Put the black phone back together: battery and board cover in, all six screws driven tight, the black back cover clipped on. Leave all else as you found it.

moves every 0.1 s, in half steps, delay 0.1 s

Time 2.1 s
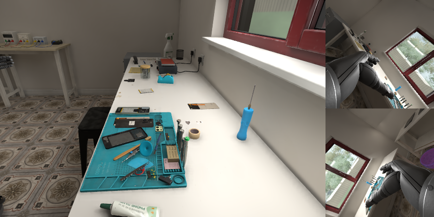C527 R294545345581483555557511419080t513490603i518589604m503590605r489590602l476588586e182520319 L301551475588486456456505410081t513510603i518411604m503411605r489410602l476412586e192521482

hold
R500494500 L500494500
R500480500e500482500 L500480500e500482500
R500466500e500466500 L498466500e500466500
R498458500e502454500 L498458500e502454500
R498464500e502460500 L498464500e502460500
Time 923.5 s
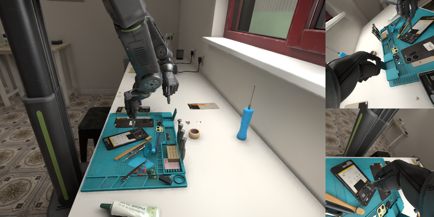C527 R473582400503600501443501582001t511532605i520547605m505545605r492534552l482534547e471477345 L505583447495600499462499592000t528435579i524411604m505467554r492468549l482469546e462491510

R496500499500568498500
R496500499500566500500
R496500499500564500500
R496500501500560500500
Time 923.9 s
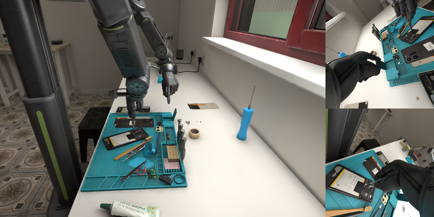C527 R473582400503600500477501597001t511532604i520547605m506546605r492534552l482534547e466476341 L505583447495600499462499592000t528435579i524411604m505467554r492468549l482469546e462491510

R496500501500560498500
R496500501500558498500
R496500501500560500500t502504499m499498499
R496500501500562500500
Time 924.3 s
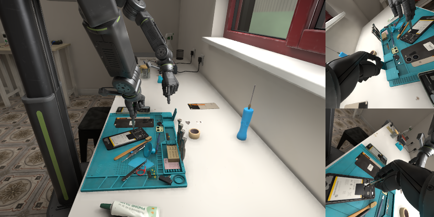C527 R473582400503600499509501600001t511532604i520547605m506546605r492534552l482534547e462476339 L505583447495600499462499592000t528435579i524411604m505467554r492468549l482469546e462491510

R498500502500566500500
R496500501500570500500
R496500501500570498500
R496500501500570498500
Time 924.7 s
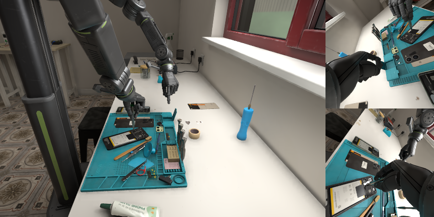C527 R473582400502600498544501590001t512532604i520547605m505545605r492534552l482534547e457478337 L505583447495600499462499592000t528435579i524411604m505467554r492468549l482469546e462491510

R495500503500570498500
R497500504500570500500
R495500503500570500500t500504499
R498500502498568500500
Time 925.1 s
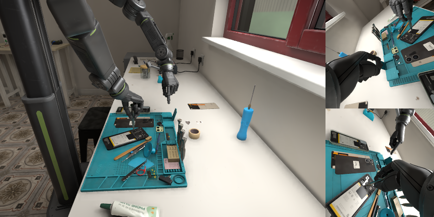C527 R473582401502600497575500567001t512532604i520547605m505545605r492534552l482534547e454482338 L505583447495600499462499592000t528435579i524411604m505467554r492468549l482469546e462491510

R496500501498568500500
R498500502498566500500
R496500501500562500500
R496500501500556500500
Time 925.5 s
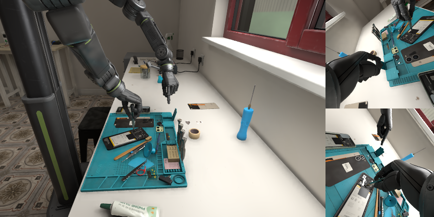C527 R473582401500600497594501535001t511532605i520547605m505545605r492534552l482534547e452487340 L505583447495600499462499592000t528435579i524411604m505467554r492468549l482469546e462491510

R498500502500546500500
R498500502498534500500
R497500504498522500500
hold
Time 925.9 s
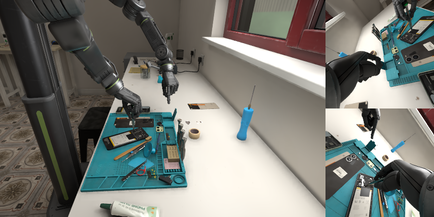C527 R472582401499600497599501510001t511532605i520547605m505545605r492534552l482534547e451490342 L505583447495600499462499592000t528435579i524411604m505467554r492468549l482469546e462491510

hold
R498500502500500498500
hold
hold
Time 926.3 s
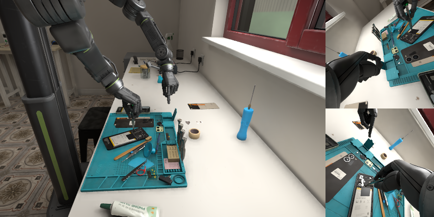C527 R472582401499600496600501507001t511532605i520547605m505545605r492534552l482534547e451491342 L505583447495600499462499592000t528435579i524411604m505467554r492468549l482469546e462491510

R498500500500500500500
R498498500
R498496500
R500490502
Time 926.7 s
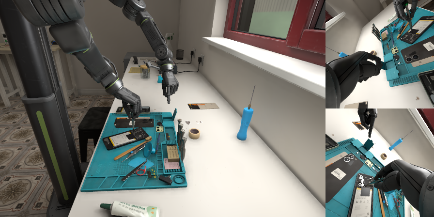C527 R472582401500600496600501507001t511532605i520547605m505545605r492534552l482534547e451491342 L505583447495600499462499592000t528435579i524411604m505467554r492468549l482469546e462491510

R500486502
R498484502500490500500e511484494
R496490501500472500500
R496494499500456500500
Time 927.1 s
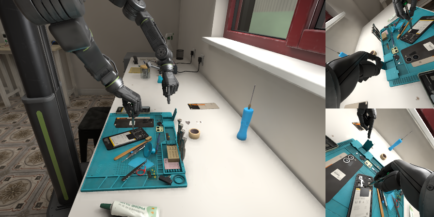C527 R472581401500600497600501510001t511532605i520547606m505546605r492534552l482534547e452489341 L505583447495600499462499592000t528435579i524411604m505467554r492468549l482469546e462491510

R498498500500442500500
R496498499500434500500
R498498500500426500500
R498500498500418500500
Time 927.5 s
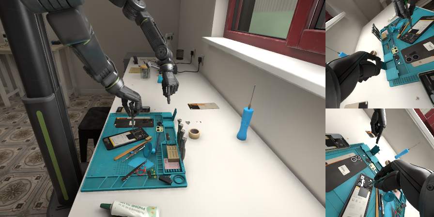C527 R472580401501600496592501540001t511532605i520547606m505546605r492534552l482534547e453483338 L505583447495600499462499592000t528435579i524411604m505467554r492468549l482469546e462491510

R498500500500410500500
R498500498500400500500
R498498498500390500500
R500498498502380500500
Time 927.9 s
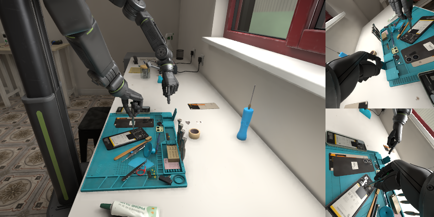C527 R472581401503600497560501580001t511532605i520547606m505546605r492534552l482534547e456478336 L505583447495600499462499592000t528435579i524411604m505467554r492468549l482469546e462491510

R500498500502372500500
R502496502502364500500e590474543
R504496501500358500500
R505498497498354502500
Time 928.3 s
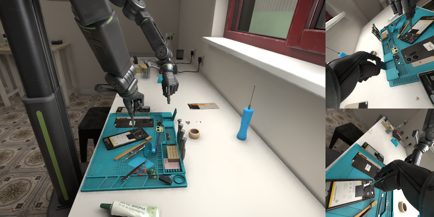C527 R472581401504600501494499600001t511532605i520547606m505546605r492534552l482534547e467474341 L505583447495600499462499592000t528435579i524411604m505467554r492468549l482469546e462491510

R503500494496352501500
R503500496496354499500e574508572
R504498499498356500500
R504498501498360500500e555520575
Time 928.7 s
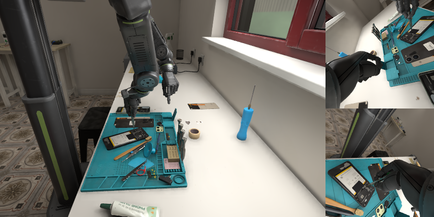C527 R473581401503600503423500564001t511532605i520547606m505546605r492534552l482534547e479474351 L506583447495600499462499592000t528435579i524411604m505467554r492468549l482469546e462491510

R504498503498366500500e545524572
R501498504498376500500
R501500506498384500500e532524566
R499500506498394500500
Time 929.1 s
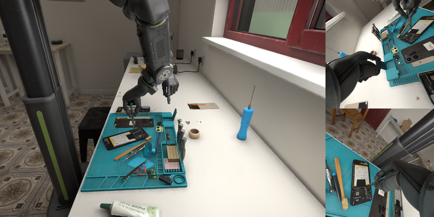C527 R473581400500600504400500497001t511532605i520547606m505546605r492534552l482534547e486477362 L506583447495600499462499592000t528435579i524411604m505467554r492468549l482469546e462491510

R499500506498404500500e522518554
R499498506498414498500
R499498506500422498500
R497498506500430498500
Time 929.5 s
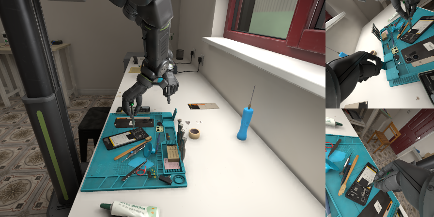C527 R473581401498600503416501446001t511532605i520547606m505546605r492534552l482534547e490479370 L506583447495600499462499592000t528435579i524411604m505467554r492468549l482469546e462491510

R497500504500436500500
R495500503498450500500
R497498504498468500500
hold
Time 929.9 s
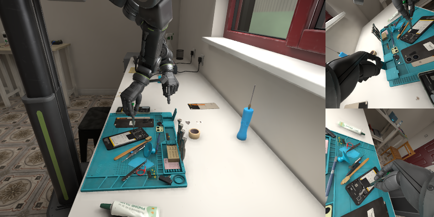C527 R473581401497600503438501421001t511532605i520547606m505546605r492534552l482534547e492480375 L506583447495600499462499592000t528435579i524411604m505467554r492468549l482469546e462491510

hold
hold
hold
hold
hold
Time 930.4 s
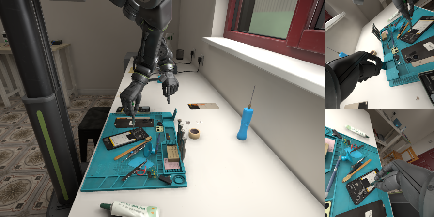C527 R473581401498600502442500419001t511532605i520547606m505546605r492534552l482534547e492480375 L506583447495600499462499592000t528435579i524411604m505467554r492468549l482469546e462491510

R496500501498500498500
R494502501495500495500
R494504501493500493500
R494504501493500493500
hold
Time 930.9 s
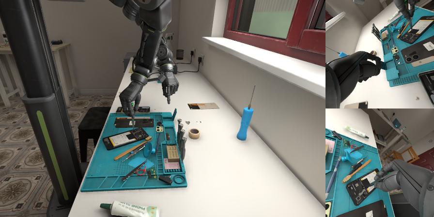C527 R473581401500600499442500419001t511532605i520547606m505546605r492534552l482534547e492481377 L506583447495600499462499592000t528435579i524411604m505467554r492468549l482469546e462491510

hold
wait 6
R498500500
R498502500
R498506500
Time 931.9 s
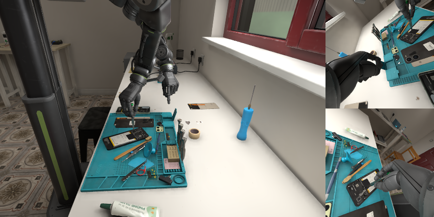C527 R473582401501600499442500419001t511532605i520547606m505546605r492534552l482534547e492482377 L506583447495600499462499592000t528435579i524411604m505467554r492468549l482469546e462491510

hold
hold
hold
hold
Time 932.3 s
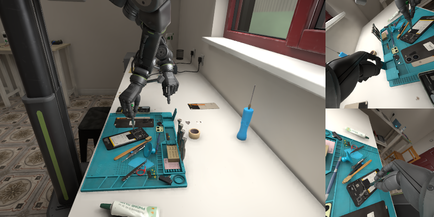C527 R473582401501600499442500419001t511532605i520547606m505545605r492534552l482534547e492482378 L506583447495600499462499592000t528435579i524411604m505467554r492468549l482469546e462491510

hold
hold
hold
hold
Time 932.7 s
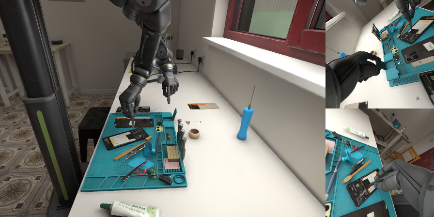C527 R473582401501600499442500419001t511532605i520547606m505546605r492534552l482534547e492482378 L506583447495600499462499592000t528435579i524411604m505467554r492468549l482469546e462491510

hold
R498496502
R498494502
R498492502
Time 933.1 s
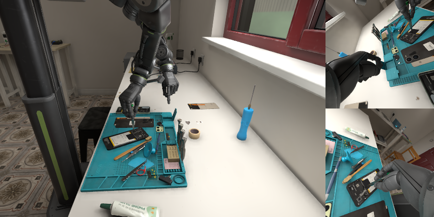C527 R473582401501600499442500419001t511532605i520547606m505546605r492534552l482534547e492482377 L506583447495600499462499592000t528435579i524411604m505467554r492468549l482469546e462491510

hold
hold
hold
hold
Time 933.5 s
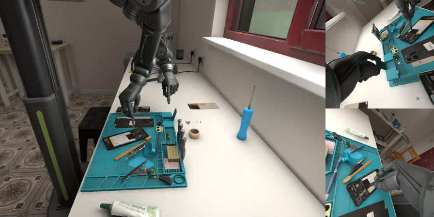C527 R473582401501600499442500419001t511532605i520547606m505546605r492534552l482534547e492481377 L506583447495600499462499592000t528435579i524411604m505467554r492468549l482469546e462491510

hold
hold
hold
hold
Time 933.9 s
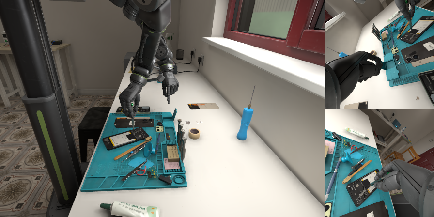C527 R473582401501600499442500419001t511532605i520547606m505546605r492534552l482534547e492481377 L506583447495600499462499592000t528435579i524411604m505467554r492468549l482469546e462491510

hold
hold
hold
R498498502
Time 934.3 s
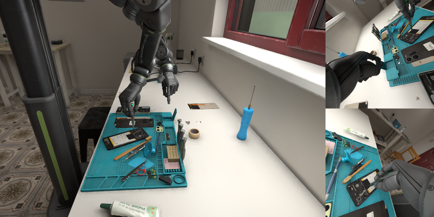C527 R473582401501600499442500419001t511532605i520547606m505546605r492534552l482534547e492481377 L506583447495600499462499592000t528435579i524411604m505467554r492468549l482469546e462491510

hold
hold
R498500502
R498504502
hold
R498504500
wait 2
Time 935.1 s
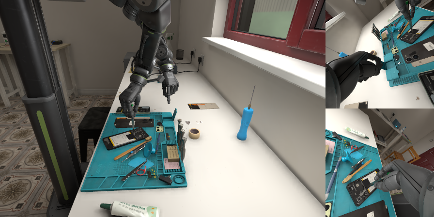C527 R473582401501600499442500419001t511532605i520547606m505546605r492534552l482534547e492482378 L506583447495600499462499592000t528435579i524411604m505467554r492468549l482469546e462491510

hold
hold
hold
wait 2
R498500502
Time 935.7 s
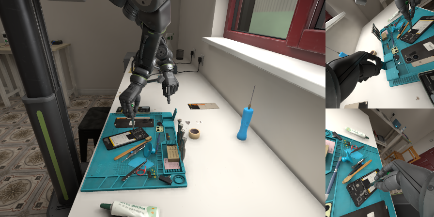C527 R473582401501600499442500419001t511532605i520547606m505545605r492534552l482534547e492482378 L506583447495600499462499592000t528435579i524411604m505467554r492468549l482469546e462491510

R498502502
R498502500500502500500
R498502500500508500500
R498502500500516500500
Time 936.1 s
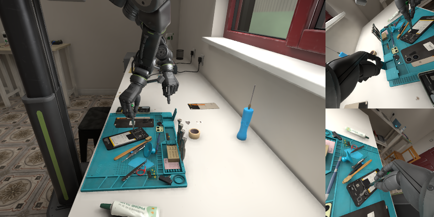C527 R473583401501600498441499419001t511532605i520547606m505545605r492534552l482534547e492482377 L505583447495600499462499592000t528435579i524411604m505467554r492468549l482469546e462491510

R498502502500530500500
R498502502500542498500
R498502502500558498500
R500502500500570500500
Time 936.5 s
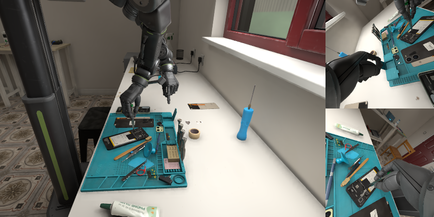C527 R473583401501600498426500433001t511532604i520547605m505545605r492534552l482534547e490482374 L505583447495600499462499592000t528435579i524411604m505467554r492468549l482469546e462491510

R500502502500582500500
R500500502500588500500e479496454
R500500502500590500500
R500500500500588500500
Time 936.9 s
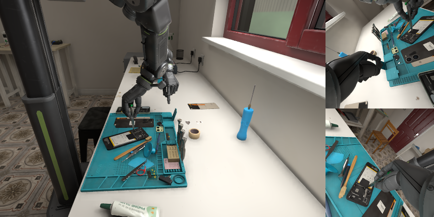C527 R473583401500600497404499472001t511532604i520547605m505545605r492534552l482534547e487482367 L506583447495600499462499592000t528435579i524411604m505467554r492468549l482469546e462491510

R500500500500586500500
R500500500500584498500
R500500500500584498500
R500500500500582498500
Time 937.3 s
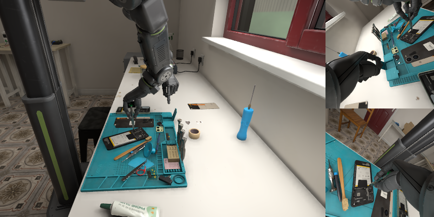C527 R473583401499600497402500519001t511532604i520547605m505545605r492534552l482534547e482481359 L505583447495600499462499592000t528435579i524411604m505467554r492468549l482469546e462491510

R500500500502582500500
R500500502502580500500
R500500502500578500500
R500500500500576498500
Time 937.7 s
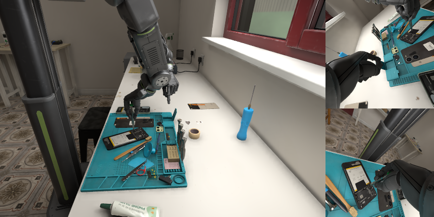C527 R473583401498600498419499559001t511532604i520547605m505545605r492534552l482534547e476480351 L505583447495600499462499592000t528435579i524411604m505467554r492468549l482469546e462491510

R498500500500576498500
R498500500500574498500
R498500500500572500500
R498500500500570500500
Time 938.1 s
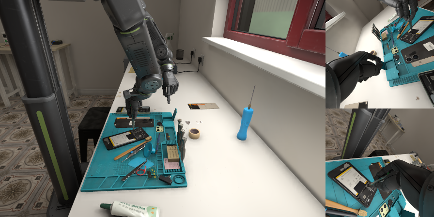C527 R473583401498600499449500586001t511532604i520547605m505545605r492534552l482534547e470478345 L505583447495600499462499592000t528435579i524411604m505467554r492468549l482469546e462491510

R500500500500568500500
R498500500500566500500
R498500500500562498500
R498500500500560498500
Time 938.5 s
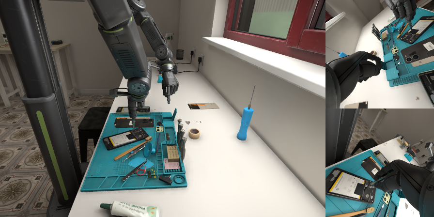C527 R473583401497600500483500599001t511532604i520547605m505545605r492534552l482534547e466477342 L505583447495600499462499592000t528435579i524411604m505467554r492468549l482469546e462491510

R498500500500558498500
R498500500500556500500
R498500500500556500500
R498500502500556500500
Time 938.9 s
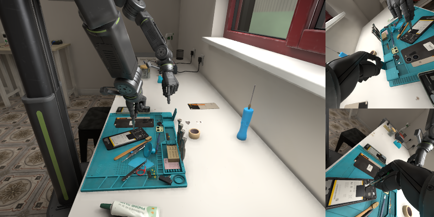C527 R473583401498600501514500599001t511532604i520547605m505545605r492534552l482534547e462477339 L505583447495600499462499592000t528435579i524411604m505467554r492468549l482469546e462491510

R498500500500560500500
R496500499500564498500
R498500500500570498500
R496500501500572500500
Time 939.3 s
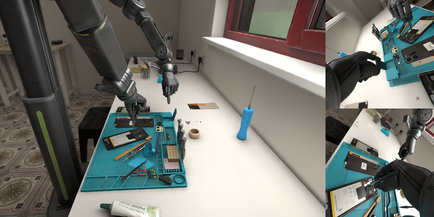C527 R473583401498600501547500588001t511532604i520547605m505545605r492534552l482534547e456479337 L505583447495600499462499592000t528435579i524411604m505467554r492468549l482469546e462491510

R498500502500572500500
R498500502500572500500
R498500502498570500500
R496500499498570500500
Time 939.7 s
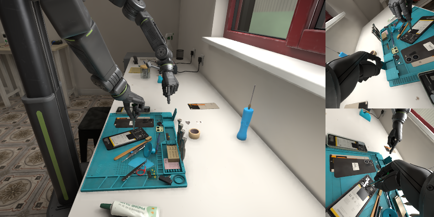C527 R473583401498600502577500564001t511532604i520547605m505545605r492534552l482534547e452482337 L505583447495600499462499592000t528435579i524411604m505467554r492468549l482469546e462491510

R496500499498568498500
R496500499500568498500
R496500501500564498500e490532515
R496500501500558500500
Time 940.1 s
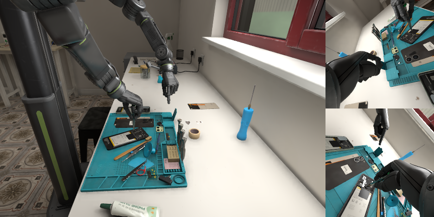C527 R473583401499600503595500531001t511532604i520547605m505545605r492534552l482534547e449486338 L505583447495600499462499592000t528435579i524411604m505467554r492468549l482469546e462491510

R498500502498548500500
R498500502498536500500
R498500502500522500500
hold
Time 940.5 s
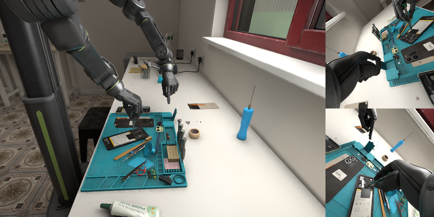C527 R473583401500600502600500509001t511532604i520547605m505545605r492534552l482534547e448490340 L505583447495600499462499592000t528435579i524411604m505467554r492468549l482469546e462491510

hold
hold
R498498502
R498494502
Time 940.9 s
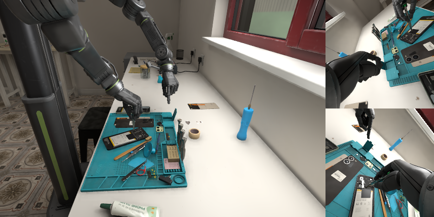C527 R473583401500600503600500507001t511532604i520547605m505545605r492534552l482534547e448490340 L505583447495600499462499592000t528435579i524411604m505467554r492468549l482469546e462491510

R498488502
R498486500500496500500
R498488500500482500500
R496492501500464500500
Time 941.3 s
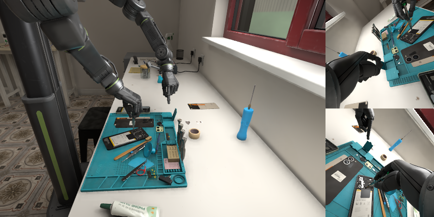C527 R473581401500600502599500510001t511532604i520547606m505545605r492534552l482534547e448488339 L505583447495600499462499592000t528435579i524411604m505467554r492468549l482469546e462491510

R496496501500448500500
R498498500500438498500
R498498500500430500500
R498498500500424500500
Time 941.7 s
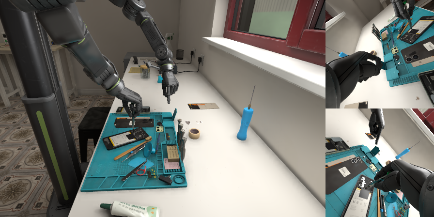C527 R473581401499600502592500540001t511532604i520547606m505545605r492534552l482534547e450484337 L505583447495600499462499592000t528435579i524411604m505467554r492468549l482469546e462491510

R500498502500414500500
R498500502500404500500
R500500500500394500500
R498498502500386500500
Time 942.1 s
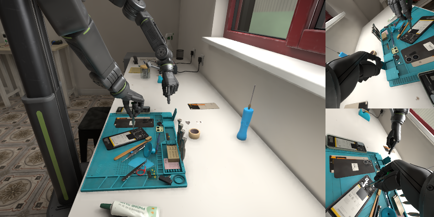C527 R473581401498600501560500580001t511532604i520547606m505545605r492534552l482534547e453479336 L505583447495600499462499592000t528435579i524411604m505467554r492468549l482469546e462491510

R499498504502376500500
R500496502502368500500e595474541
R502496500502362500500
R501498496498356500500
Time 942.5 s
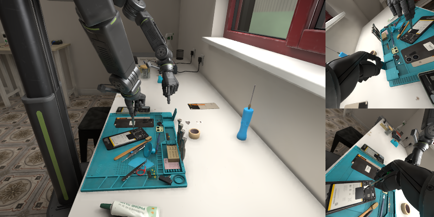C527 R473581402499600502494498600001t511532604i520547606m505545605r492534552l482534547e466475341 L506583447495600499462499592000t528435579i524411604m505467554r492468549l482469546e462491510

R501500494496354499500
R501500496496352499500
R500500498496354499500e581508588
R500498500496358499500e567514586
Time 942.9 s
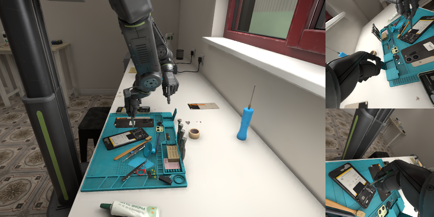C527 R472581401499600500423499564001t511532604i520547606m505545605r492534552l482534547e479475351 L505583446495600499462499592000t528435579i524411604m505467554r492468549l482469546e462491510

R500498502498364500500
R500498502498370500500e543522576
R499498504498380500500
R499500504498388500500
